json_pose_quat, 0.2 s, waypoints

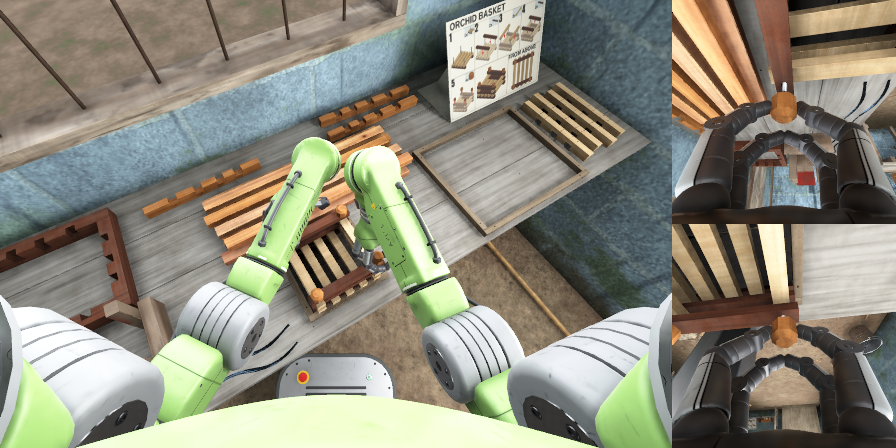R 355 -101 929, -29 -16 -94, 43 -90 2, 21, tips 19 -18 145, 18 19 146, -18 5 142, -18 -5 141. L 416 144 931, -18 44 -88, -93 -38 0, 21, tips 19 18 145, 18 -19 146, -18 -4 141, -18 6 141. Base. Head 0 62. Camera 97 0 1600, 47 0 -88, 0 -100 0
{"right": {"position": [0.355, -0.101, 0.929], "rotation": [0.046, 0.962, 0.217, -0.160], "gripper": 0.021, "thumb": [0.019, -0.018, 0.145], "index": [0.018, 0.019, 0.146], "middle": [-0.018, 0.005, 0.142], "ring": [-0.018, -0.005, 0.141]}, "left": {"position": [0.416, 0.144, 0.931], "rotation": [0.136, -0.804, 0.542, 0.204], "gripper": 0.021, "thumb": [0.019, 0.018, 0.145], "index": [0.018, -0.019, 0.146], "middle": [-0.018, -0.004, 0.141], "ring": [-0.018, 0.006, 0.141]}, "base": [0.000, 0.000, 0.000], "head": [-0.001, 1.081]}

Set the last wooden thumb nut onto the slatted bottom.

{"right": {"position": [0.354, -0.099, 0.930], "rotation": [0.033, 0.976, 0.140, -0.164], "gripper": 0.007, "thumb": [0.019, 0.007, 0.134], "index": [0.019, -0.019, 0.125], "middle": [-0.018, -0.016, 0.129], "ring": [-0.018, 0.016, 0.129]}, "left": {"position": [0.417, 0.141, 0.932], "rotation": [0.137, -0.804, 0.542, 0.202], "gripper": 0.006, "thumb": [0.019, -0.007, 0.133], "index": [0.018, 0.018, 0.126], "middle": [-0.018, 0.016, 0.129], "ring": [-0.018, -0.015, 0.128]}, "head": [-0.001, 1.080]}
